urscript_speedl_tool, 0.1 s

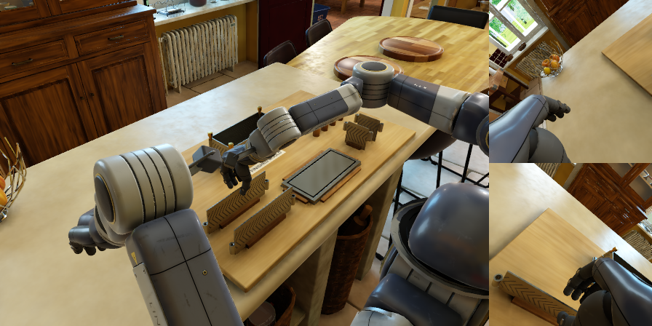R -24 568 670, 1 100 0, -68 0 73, 24, tips 15 27 124, 21 65 125, 4 67 125, -12 65 122, -28 68 109. L -165 409 324, 0 100 0, 75 0 -66, 96, tips 15 12 123, 21 -106 124, 4 -106 125, -13 -107 122, -28 -104 102. Base. Camera 677, -1 60 80, 100 1 0

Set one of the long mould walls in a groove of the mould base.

speedl(in_tool([0.004, -0.003, 0.101, -0.02, 0.11, 0.00]), a=5) # right
rq_move(196) # right
set_thumb([0.000, -0.003, -0.011]) # right
set_index([0.000, 0.031, 0.002]) # right
set_middle([0.000, 0.033, 0.005]) # right
set_ring([0.000, 0.000, 0.000]) # right
set_little([0.000, 0.000, 0.000]) # right
speedl(in_tool([0.000, 0.000, 0.000, 0.00, 0.00, 0.00]), a=5) # left
rq_move(0) # left
set_thumb([0.000, 0.000, 0.000]) # left
set_index([0.000, 0.000, 0.000]) # left
set_middle([0.000, 0.000, 0.000]) # left
set_ring([0.000, 0.000, 0.000]) # left
set_little([0.000, 0.000, 0.000]) # left
set_base([0.000, 0.000, 0.00])
